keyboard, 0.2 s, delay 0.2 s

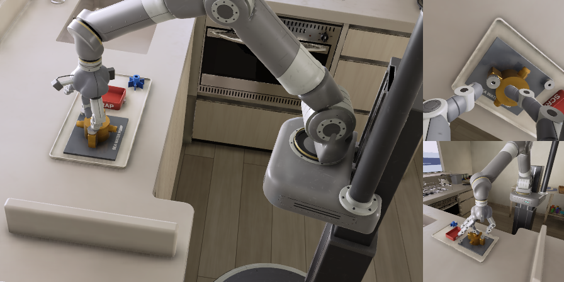R -218 1032 1231, 0 100 0, -46 0 89, 34, tips 0 -30 176, 30 124 157, 0 28 178, -30 125 157. Camera 1150, 7 66 75, 99 -11 0

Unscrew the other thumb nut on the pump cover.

> f11 x1
